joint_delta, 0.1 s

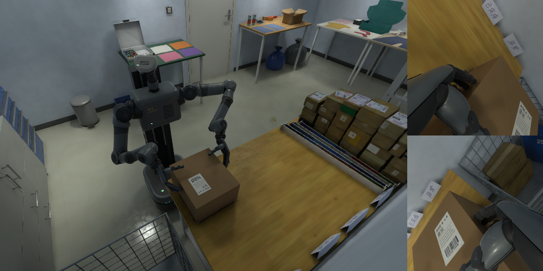R joints 12 24 -17 129 28 -74 119, 575 -86 183, 37 89 -28, 66 -46 -60, 96, tips 17 -13 122, 29 106 123, 6 107 125, -18 107 121. L joints 36 89 -56 133 29 -30 172, 569 151 180, 42 -86 -28, -63 -50 60, 96, tips 16 12 122, 29 -106 123, 6 -107 125, -18 -107 121. Torso joints 552. Base. Camera 1210 -308 1103, -64 37 -68, 50 87 0

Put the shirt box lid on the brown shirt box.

R498498498498501507497500t500500500i500500500m500494501r501499500 L495496501497495506501500t500500500i500500500m500505501r500499500 B500500500
